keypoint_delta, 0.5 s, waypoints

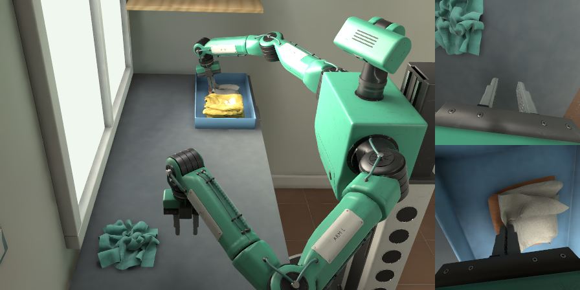R 11 962 1951, 24 97 1, 97 -24 2, 3. L -53 842 857, 1 100 -1, 100 -1 4, 35. Base. Camera 1782, 2 55 83, 100 -3 0

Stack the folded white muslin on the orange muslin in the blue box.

R499500500496501499505499500 L501500499499499500499499500 B500500500
